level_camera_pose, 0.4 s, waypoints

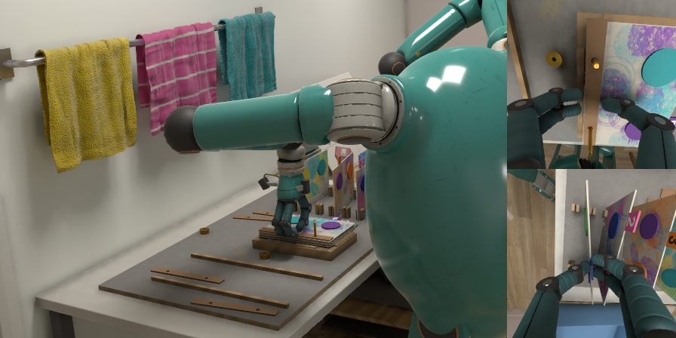R 304 501 1869, -9 100 3, -93 -10 35, 0, tips 0 -9 146, 12 7 147, -12 7 147. L 52 601 1628, 0 100 -1, 53 1 85, 25, tips 0 22 129, 12 -20 131, -12 -20 131. Base. Camera 655, -2 26 97, 100 7 0
R576625717491600503407490535000t500500500i500500500m500500500 L513650657500600499553501585025t500500500i500500500m500500500 B500500500

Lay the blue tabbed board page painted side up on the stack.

R576625717491600502407491536000t500525485i500482490m500480489 L513650657500600499554501584027i500499500m500499500
